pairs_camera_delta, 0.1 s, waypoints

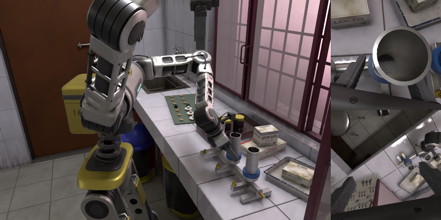R 85 -176 675, 4 92 40, 6 -40 91, 110. L 265 171 1060, 59 72 35, 6 39 -92, 67. Base. Camera 1506, -4 -92 -40

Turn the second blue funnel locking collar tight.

R: position x=-1 y=+0 z=+0 | L: position x=+2 y=+2 z=-2 rotation rx=-1.0 ry=-24.7 rz=-10.8 | base forward=+0 left=+0 turn_left=+0.0
